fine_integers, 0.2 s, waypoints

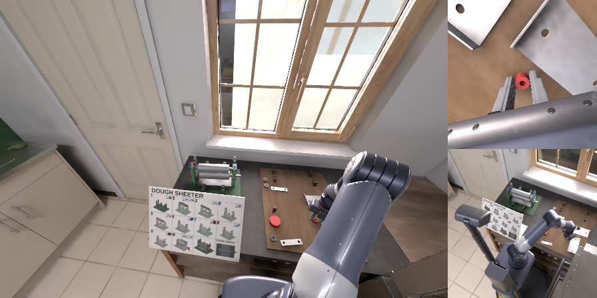R 462 -275 28, 0 1 -100, -46 -89 -1, 26. Base. Camera 27 161 798, 78 8 -61, 10 -99 0
46206,-27465,2792,-30441,7485,95,2559,0,0,0

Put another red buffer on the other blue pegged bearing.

46198,-27462,2776,-30438,7478,102,1047,-3,5,2
